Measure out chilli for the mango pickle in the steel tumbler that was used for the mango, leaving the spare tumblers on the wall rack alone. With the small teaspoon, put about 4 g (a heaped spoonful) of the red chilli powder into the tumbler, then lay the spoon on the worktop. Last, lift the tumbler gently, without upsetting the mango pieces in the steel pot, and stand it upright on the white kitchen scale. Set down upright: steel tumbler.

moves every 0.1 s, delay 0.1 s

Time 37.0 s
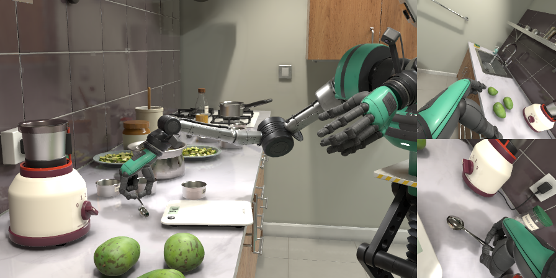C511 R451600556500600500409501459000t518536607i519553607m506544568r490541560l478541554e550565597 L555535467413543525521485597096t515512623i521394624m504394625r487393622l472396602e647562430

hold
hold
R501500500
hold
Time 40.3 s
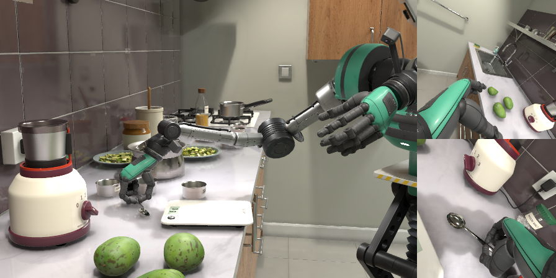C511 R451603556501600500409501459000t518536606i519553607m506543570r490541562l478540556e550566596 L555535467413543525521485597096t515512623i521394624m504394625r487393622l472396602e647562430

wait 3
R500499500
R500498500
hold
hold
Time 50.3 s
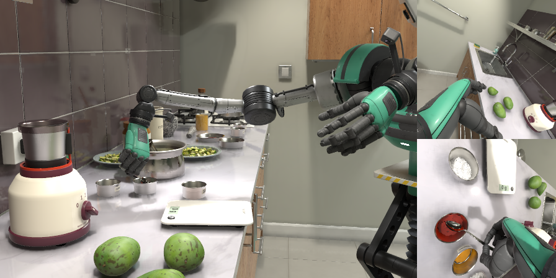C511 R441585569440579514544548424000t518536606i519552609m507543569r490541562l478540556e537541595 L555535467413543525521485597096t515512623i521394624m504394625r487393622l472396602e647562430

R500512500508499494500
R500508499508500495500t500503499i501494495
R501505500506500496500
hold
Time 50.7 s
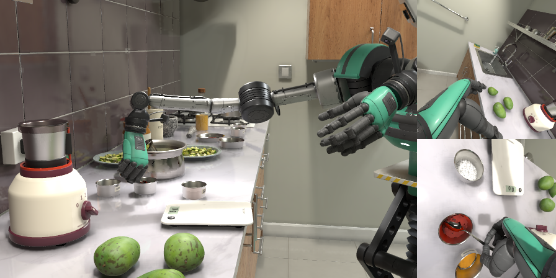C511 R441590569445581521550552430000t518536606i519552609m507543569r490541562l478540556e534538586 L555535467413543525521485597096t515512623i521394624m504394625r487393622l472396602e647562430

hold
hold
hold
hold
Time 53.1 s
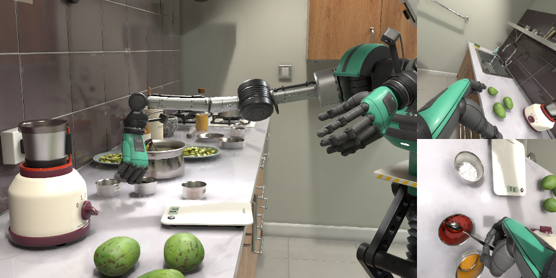C511 R441591569447582524551553432000t517536606i519552608m507543569r490541562l478540556e533536583 L555535467413543525521485597096t515512623i521394624m504394625r487393622l472396602e647562430

hold
hold
hold
hold
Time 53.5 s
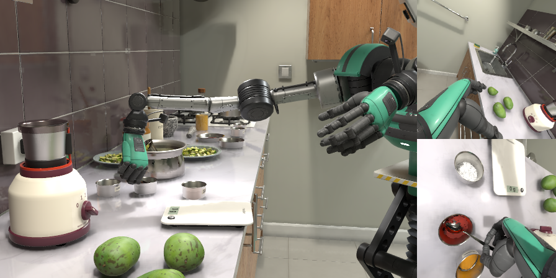C511 R441591569447582523551553432000t517536606i519552608m507543569r490541562l478540556e533536583 L555535467413543525521485597096t515512623i521394624m504394625r487393622l472396602e647562430

hold
hold
hold
hold
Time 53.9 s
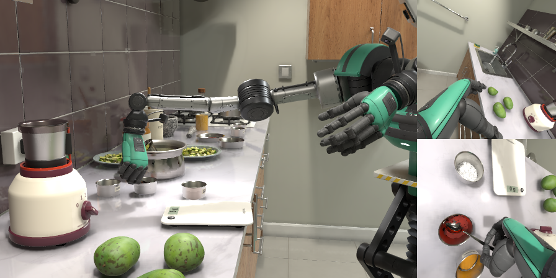C511 R441591569447582524551553432000t517536606i519552608m507543569r490541562l478540556e533536583 L555535467413543525521485597096t515512623i521394624m504394625r487393622l472396602e647562430

hold
hold
hold
hold
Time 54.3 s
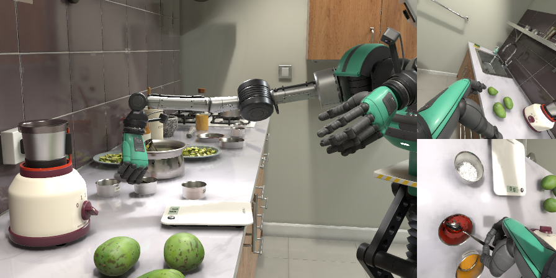C511 R441591569447582524551553432000t517536606i519552608m507543569r490541562l478540556e533536583 L555535467413543525521485597096t515512623i521394624m504394625r487393622l472396602e647562430

hold
hold
hold
hold
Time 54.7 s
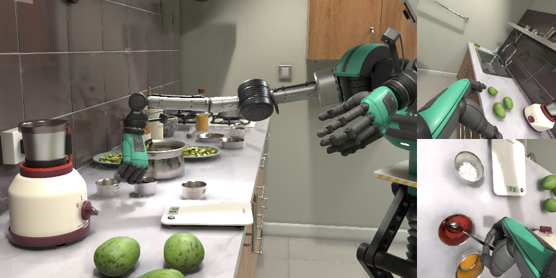C511 R441591569447582524551553432000t517536606i519552608m507543569r490541562l478540556e533536583 L555535467413543525521485597096t515512623i521394624m504394625r487393622l472396602e647562430

hold
hold
hold
hold
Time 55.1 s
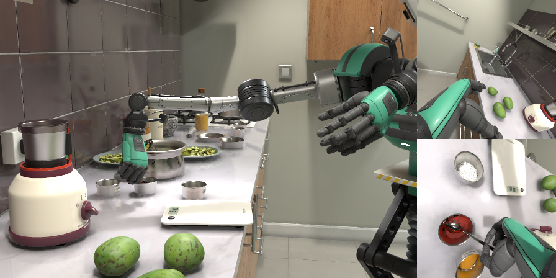C511 R441591569447582524551553432000t517536606i519552608m507543569r490541562l478540556e533536583 L555535467413543525521485597096t515512623i521394624m504394625r487393622l472396602e647562430

hold
hold
hold
hold
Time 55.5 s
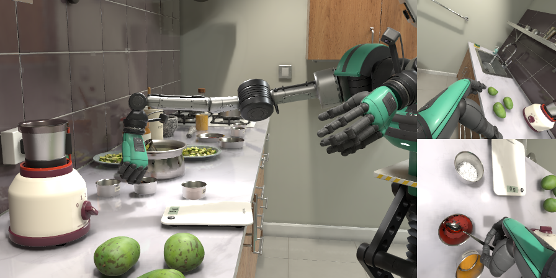C511 R441591569447582524551553432000t517536606i519552608m507543569r490541562l478540556e533536583 L555535467413543525521485597096t515512623i521394624m504394625r487393622l472396602e647562430

hold
hold
hold
hold
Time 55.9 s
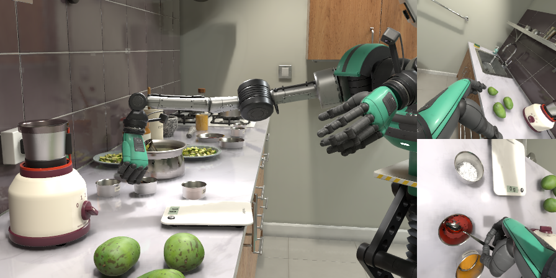C511 R441591569447582523551553432000t517536606i519552608m507543569r490541562l478540556e533536583 L555535467413543525521485597096t515512623i521394624m504394625r487393622l472396602e647562430

hold
Rt501503499i501497498
Rt500501500i500499500
Rt500499500i500501500
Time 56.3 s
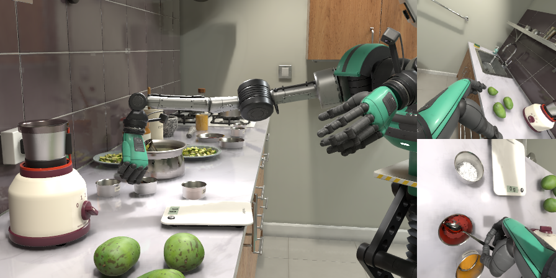C511 R441591569447582523551553432000t517536606i519552608m507543569r490541562l478540556e533536583 L555535467413543525521485597096t515512623i521394624m504394625r487393622l472396602e647562430

Rt500498500i500502500
Rt500497500i500503500
Rt500496500i499503500
Rt500493501i499510500m500500502r500500501l500500501
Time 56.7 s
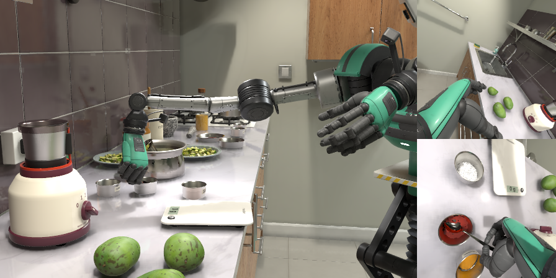C511 R441591569447582523551553432000t517535606i519554609m507543569r490541562l478540556e533536583 L555535467413543525521485597096t515512623i521394624m504394625r487393622l472396602e647562430

Rt499491501i498512499r500500502l500500502
Rt500494501m500500502l500499502
Rt500499499m500500503r500500502l501499502
Rr500500502
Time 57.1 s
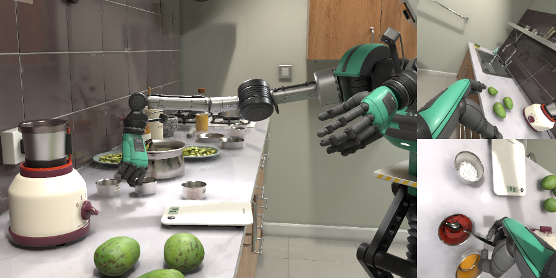C511 R441591569447582523551553432013t517526607i517566608m507543571r490541563l478540558e533536583 L555535467413543525521485597096t515512623i521394624m504394625r487393622l472396602e647562430

hold
Rr500499501l500500501
Rm500500501
hold
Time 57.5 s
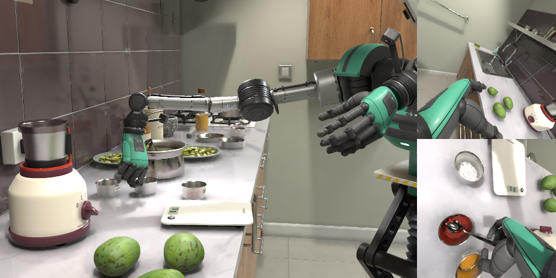C511 R441591569447582523551553432012t517527606i517567608m507543574r491541565l479539559e533536583 L555535467413543525521485597096t515512623i521394624m504394625r487393622l472396602e647562430

hold
hold
hold
hold
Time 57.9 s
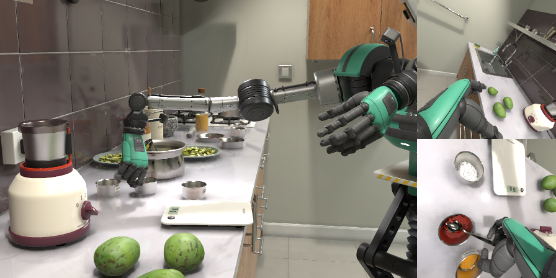C511 R441591569447582523551553432012t517527606i517567608m507543574r491540566l479539560e533536583 L555535467413543525521485597096t515512623i521394624m504394625r487393622l472396602e647562430

hold
hold
hold
hold
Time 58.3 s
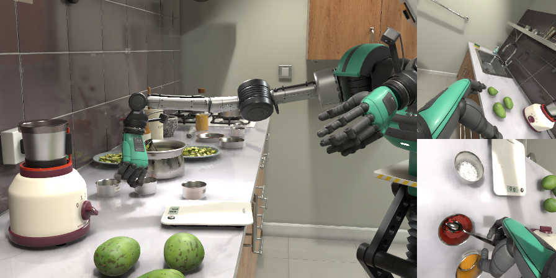C511 R441591569447582523551553432012t517527606i517567608m507543574r491540566l479539560e533536583 L555535467413543525521485597096t515512623i521394624m504394625r487393622l472396602e647562430

hold
hold
hold
hold
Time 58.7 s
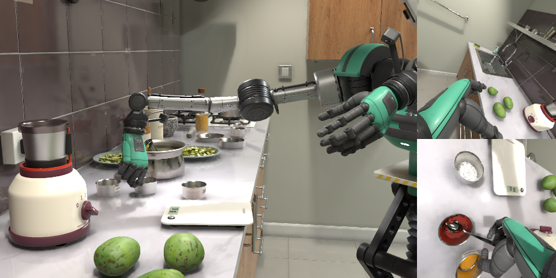C511 R441591569447582523551553432012t517527606i517567608m507543574r491540566l479539560e533536583 L555535467413543525521485597096t515512623i521394624m504394625r487393622l472396602e647562430

hold
hold
R502497499
R504495497
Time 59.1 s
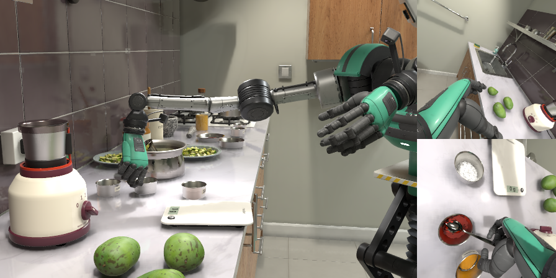C511 R441591569447582523551553432012t517527606i517567608m507543574r491540566l479539560e533536583 L555535467413543525521485597096t515512623i521394624m504394625r487393622l472396602e647562430

R506492496501500502500
R508492495502500504500
R509492495504501508500
R509494494507501512500
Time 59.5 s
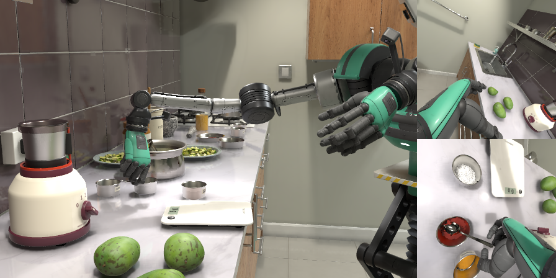C511 R443588568445580525549555432012t517527606i517567608m507543574r491540566l479539560e535540589 L555535467414543525521485597096t515512623i521394624m504394625r487393622l472396602e647562430

R509495494509501515500
R509496493509500517500
R509496494509500517500
R509497494509500516500
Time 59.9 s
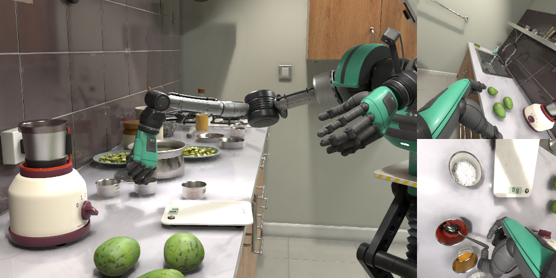C511 R446585566431564534536570439012t517527606i517567608m507543574r491540566l479539560e540545602 L555535467414543525521485597096t515512623i521394624m504394625r487393622l472396602e647562430

R507497494507500514500
R505497495505500511500
R503498497503500506500
hold
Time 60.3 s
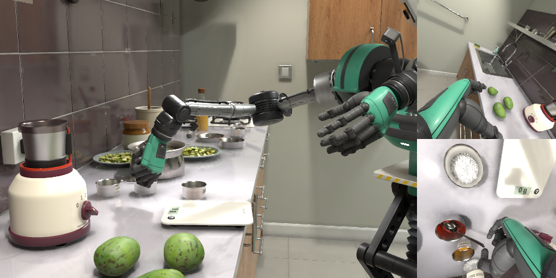C511 R449583564420546539520582446012t517527606i517567608m507543574r491540566l479539560e544545608 L555535467413543525521485597096t515512623i521394624m504394625r487393622l472396602e647562430

hold
hold
hold
Rt500498503i500502504m500500502
